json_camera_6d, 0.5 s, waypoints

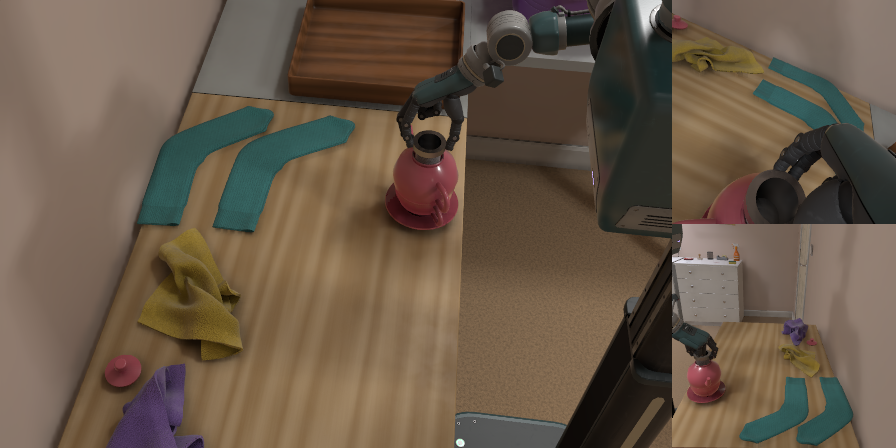R 162 -146 1369, -5 82 57, -98 -15 12, 52, tips 16 11 124, 24 78 125, 6 78 125, -10 43 56, -22 42 51. Base. Camera 1135, 0 -64 -77
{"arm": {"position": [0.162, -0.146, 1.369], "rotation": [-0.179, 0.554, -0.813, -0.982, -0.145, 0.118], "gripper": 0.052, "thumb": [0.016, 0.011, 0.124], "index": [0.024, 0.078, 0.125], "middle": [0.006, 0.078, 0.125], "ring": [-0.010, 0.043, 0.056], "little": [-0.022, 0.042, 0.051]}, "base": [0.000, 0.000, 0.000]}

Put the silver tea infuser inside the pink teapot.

{"arm": {"position": [0.162, -0.133, 1.385], "rotation": [-0.180, 0.560, -0.809, -0.982, -0.146, 0.117], "gripper": 0.037, "thumb": [0.017, 0.026, 0.122], "index": [0.023, 0.071, 0.125], "middle": [0.006, 0.071, 0.124], "ring": [-0.010, 0.043, 0.056], "little": [-0.022, 0.042, 0.051]}, "base": [0.000, 0.000, 0.000]}
